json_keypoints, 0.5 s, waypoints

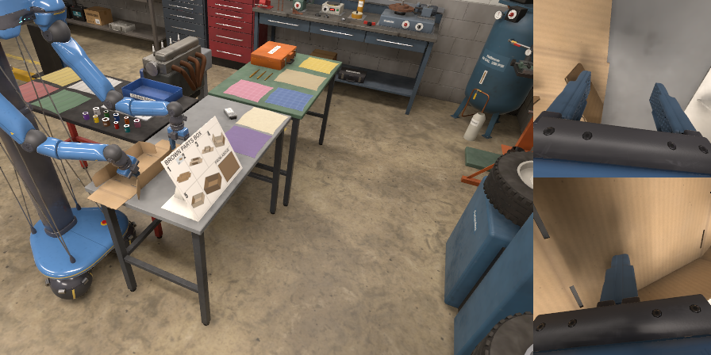R 529 83 16, 0 48 -88, -5 88 48, 0. L 604 326 53, 4 0 -100, 100 3 4, 78. Base. Camera 1580 -881 1093, -29 72 -62, 91 42 6
{"right": {"points": [529.1, 25.2, 121.6, 529.1, 74.0, 11.5, 528.2, 91.5, 21.1]}, "left": {"points": [599.4, 326.4, 173.3, 653.3, 327.4, 55.4, 555.4, 324.7, 51.4]}, "base": [0.0, 0.0, 0.000]}

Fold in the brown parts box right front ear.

{"right": {"points": [529.1, 25.7, 115.1, 528.8, 73.9, 4.7, 527.9, 91.5, 14.2]}, "left": {"points": [571.2, 293.1, 173.0, 630.0, 294.5, 57.4, 531.7, 292.1, 49.5]}, "base": [0.0, -0.4, 0.000]}
